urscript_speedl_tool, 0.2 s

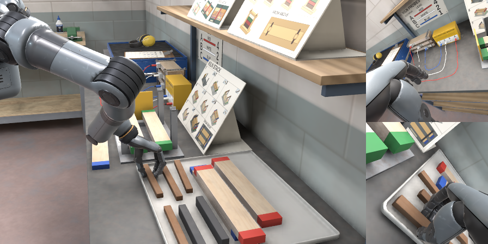R -107 602 1119, 6 98 -19, 95 0 31, 18, tips 16 28 124, 25 63 125, 6 63 125, -14 60 121. L -587 288 1636, 0 100 0, -67 0 -74, 96, tips 17 13 122, 29 -106 123, 6 -107 125, -18 -107 121. Camera 625, 0 36 93, 100 0 0

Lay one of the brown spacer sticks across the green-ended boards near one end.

speedl(in_tool([-0.002, -0.002, -0.005, 0.00, 0.00, 0.00]), a=5) # right
rq_move(255) # right
set_thumb([0.019, 0.133, -0.055]) # right
set_index([-0.007, -0.071, -0.028]) # right
set_middle([0.000, -0.021, -0.013]) # right
set_ring([0.001, -0.009, -0.005]) # right
speedl(in_tool([0.000, 0.000, 0.000, 0.00, 0.00, 0.00]), a=5) # left
rq_move(0) # left
set_thumb([0.000, 0.000, 0.000]) # left
set_index([0.000, 0.000, 0.000]) # left
set_middle([0.000, 0.000, 0.000]) # left
set_ring([0.000, 0.000, 0.000]) # left
